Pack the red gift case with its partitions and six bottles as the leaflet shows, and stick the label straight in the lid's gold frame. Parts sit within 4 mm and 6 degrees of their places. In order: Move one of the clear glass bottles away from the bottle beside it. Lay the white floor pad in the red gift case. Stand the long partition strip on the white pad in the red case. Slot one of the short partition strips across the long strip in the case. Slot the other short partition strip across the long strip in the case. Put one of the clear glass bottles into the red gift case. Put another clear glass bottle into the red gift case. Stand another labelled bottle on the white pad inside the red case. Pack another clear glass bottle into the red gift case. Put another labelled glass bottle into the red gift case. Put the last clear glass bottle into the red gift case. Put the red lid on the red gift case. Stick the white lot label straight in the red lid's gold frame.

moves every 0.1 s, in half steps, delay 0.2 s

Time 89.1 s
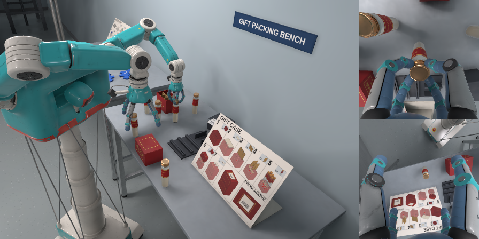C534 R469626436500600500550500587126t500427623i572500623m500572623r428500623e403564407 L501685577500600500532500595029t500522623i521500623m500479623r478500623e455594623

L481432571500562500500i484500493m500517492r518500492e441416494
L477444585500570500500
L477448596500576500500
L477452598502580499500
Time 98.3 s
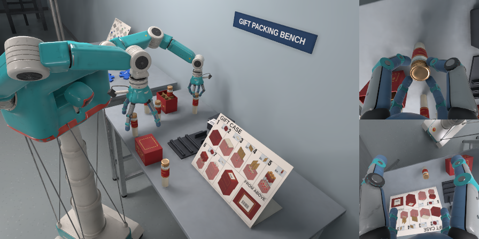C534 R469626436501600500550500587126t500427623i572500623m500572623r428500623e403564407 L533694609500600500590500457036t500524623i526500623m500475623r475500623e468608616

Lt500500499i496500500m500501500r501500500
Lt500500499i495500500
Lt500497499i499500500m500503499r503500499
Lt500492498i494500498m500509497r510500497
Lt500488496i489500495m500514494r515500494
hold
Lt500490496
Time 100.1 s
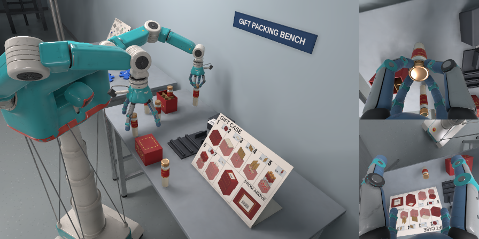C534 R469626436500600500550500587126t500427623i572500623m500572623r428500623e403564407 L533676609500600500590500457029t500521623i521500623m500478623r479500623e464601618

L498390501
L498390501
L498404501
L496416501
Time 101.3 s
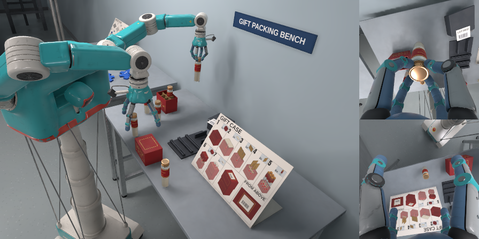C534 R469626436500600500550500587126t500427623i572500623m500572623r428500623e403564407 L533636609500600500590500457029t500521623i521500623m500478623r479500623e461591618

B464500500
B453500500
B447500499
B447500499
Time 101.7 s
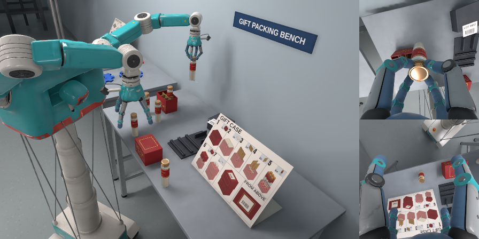C534 R460626442500600500550500587126t500427623i572500623m500572623r428500623e395564412 L523636615500600500590500457029t500521623i521500623m500478623r479500623e452591623

B453500499
B463500499
L503498497 B477500499
hold
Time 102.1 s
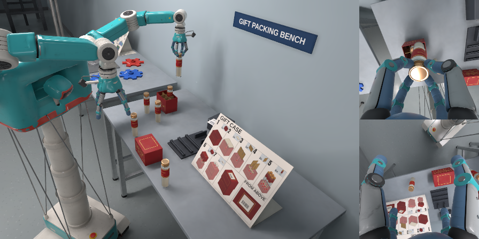C534 R439626454501600500550500587126t500427623i572500623m500572623r428500623e373564424 L502635626500600500590500457029t500521623i521500623m500478623r479500623e431591635

hold
hold
hold
hold
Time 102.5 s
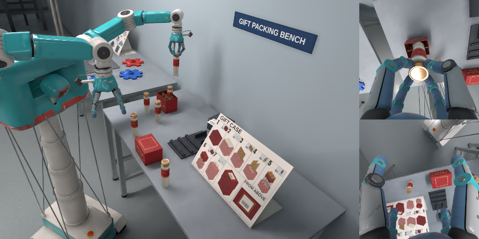C534 R438626454500600500550500587126t500427623i572500623m500572623r428500623e371564425 L502636626500600500590500457029t500521623i521500623m500478623r479500623e429591636

hold
hold
hold
hold
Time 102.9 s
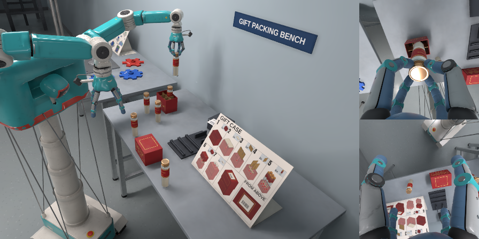C534 R437626455501600500550500587126t500427623i572500623m500572623r428500623e371564425 L501636627500600500590500457029t500521623i521500623m500478623r479500623e429591636

Li484500493m499517493
L494496500500506500500
L488500496500518500500
L477504493500534500500
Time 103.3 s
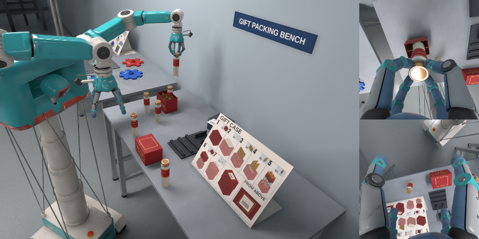C534 R437626455501600500550500587126t500427623i572500623m500572623r428500623e371564425 L501636627500600500590500456029t500521623i521500623m500478623r479500623e429591636

L465506490500552500500
L459508490500564500500
L456510487500570500500
L453512486500572500500
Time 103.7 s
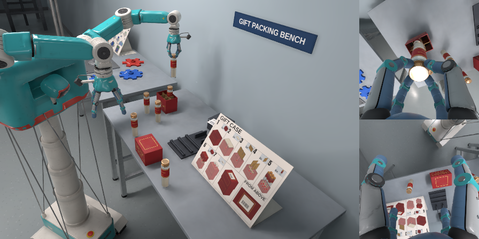C534 R437626455500600500550500587126t500427623i572500623m500572623r428500623e371564425 L494638625500600500568500426029t500521623i521500623m500478623r479500623e423588639

L453512484500576500500
L453512486500574500500
L456510487500570500500m499517492
L463514489500562500500
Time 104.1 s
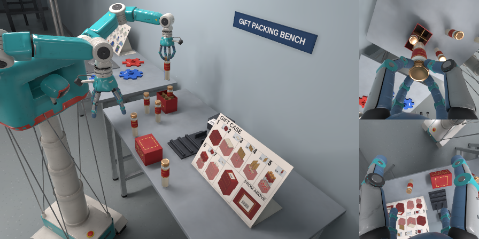C534 R437626454500600500550500587126t500427623i572500623m500572623r428500623e371564425 L486641622500600500525500403029t500520623i521500623m500478623r479500623e416584642

L472522492500550500500
L484534497500536500500m499517492
L496550501500520500500m499517492
L503562503500510500500m499517492
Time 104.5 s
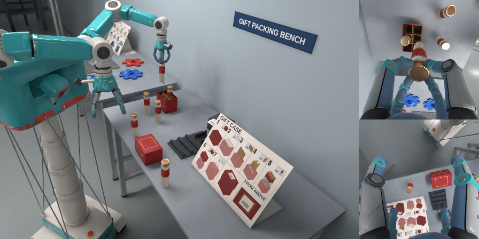C534 R437626454500600500550500587126t500427623i572500623m500572623r428500623e371564425 L478647620501600500480500402029t500521623i521500623m500478623r479500623e410581643

L506562504500504500500m499517492
L506556504m499517492
L503544503m499517492
L501528504m499517492
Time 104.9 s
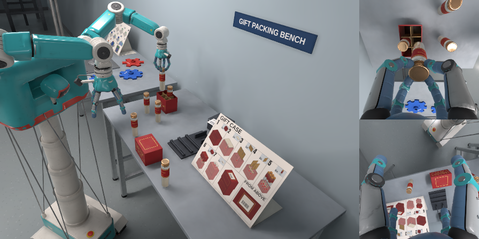C534 R437626454500600500550500587126t500427623i572500623m500572623r428500623e371564425 L480661621500600500475500403029t500521623i521500623m500478623r479500623e414584642

L501510502m499517492
Lm499517492
L498496501m499517492
Lm498517492
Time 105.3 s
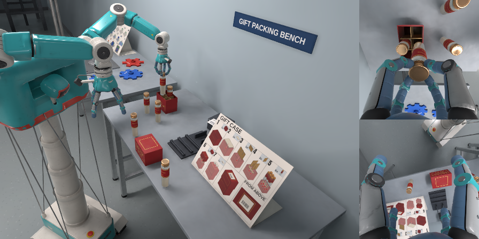C534 R437626455500600500550500587126t500427623i572500623m500572623r428500623e371564425 L480666621500600500475500403029t500521623i521500623m500478623r479500623e415585642

L501498502m498517492
L505500503m498517492
L508504504501502502500m498517492
L508506506i484501492m498517492
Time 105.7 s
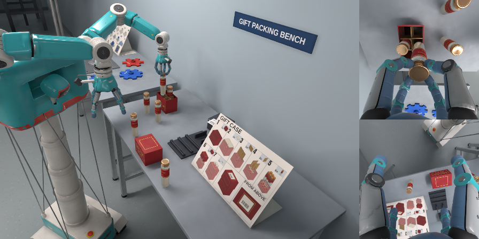C534 R437626454501600500550500587126t500427623i572500623m500572623r428500623e371564425 L480666621500600500475500403029t500521623i521500623m500478623r479500623e415585642

L506504504m498517492
Lm498517492
Lm498517493
Lm498517493
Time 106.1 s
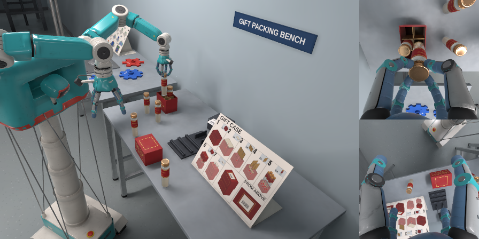C534 R437626454500600500550500587126t500427623i572500623m500572623r428500623e371564425 L482668622499600500474500403029t500521623i521500622m500478623r479500623e417587642

Lm498517493
L500498500m498517492
L498504501501500502500m498517492
L497508499m498517492
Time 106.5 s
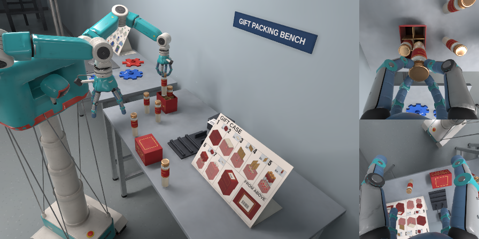C534 R437626454500600500550500587126t500427623i572500623m500572623r428500623e371564425 L482668622499600500474500403029t500521623i521500622m500478623r479500623e417587642

L496504499m498517493
L496502499m498517493
L496504499m498517493
L497506499m498517492
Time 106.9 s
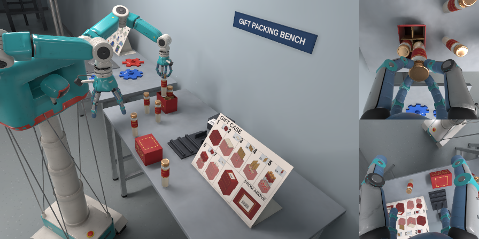C534 R437626454500600500550500587126t500427623i572500623m500572623r428500623e371564425 L482669622498600501474500403029t500521623i521500622m500478623r479500623e418587642

L500508500m498517492
L501508502m498517493
L499508503m498517493r518501492
Li484501493m498517493
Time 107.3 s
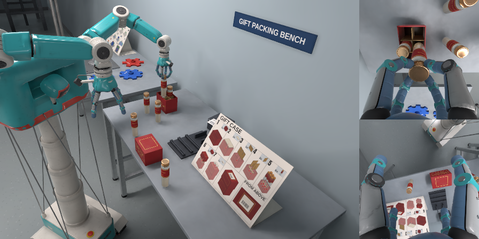C534 R437626454501600500550500587126t500427623i572500623m500572623r428500623e371564425 L482671621499600500474500403029t500521623i521500622m500479623r479500623e419588642

Li484501493m498517493
Li484501493m498517493r517501492
L497504503i484501493m498516493r517501492
L497492505i484501493m498516493r517501492
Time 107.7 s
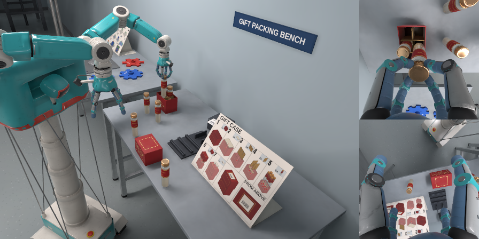C534 R437626454501600500550500587126t500427623i572500623m500572623r428500623e371564425 L482671621499600500474500403028t500521623i521500622m500479623r479500623e419588642

L499482504i484501493m498517493r517501492
L501478502m498517493r517501492
L498482501m498517493r517501492
L498488501i484501492m498517492r517501492
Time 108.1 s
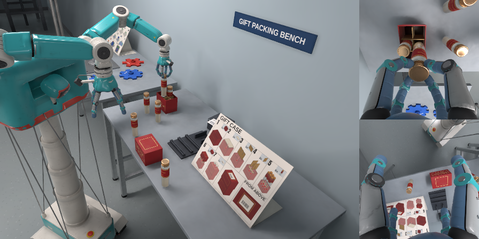C534 R437626455500600500550500587126t500427623i572500623m500572623r428500623e371564425 L482669622498600501474500403029t500521623i521500623m500478623r479500623e418587642

Li484501492m498517492r517501492
Li484501492m498517492r517501492
Li484501493m498517493r517501492
L497498499i484501493m498517493r517501492
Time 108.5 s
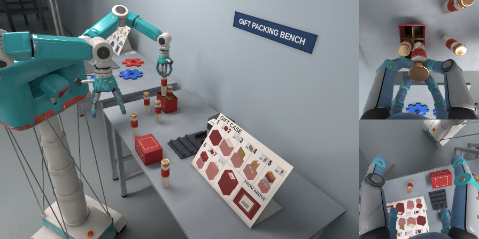C534 R437626455500600500550500587126t500427623i572500623m500572623r428500623e371564425 L482668622498600500474500403029t500521623i521500622m500478623r479500623e418587642

L498506501i484501493m498517493r517501492
L498510501i484501492m498517492r517501492
L496506499i484501492m498517492r517501492
L495502497i484501492m498517492r517501492
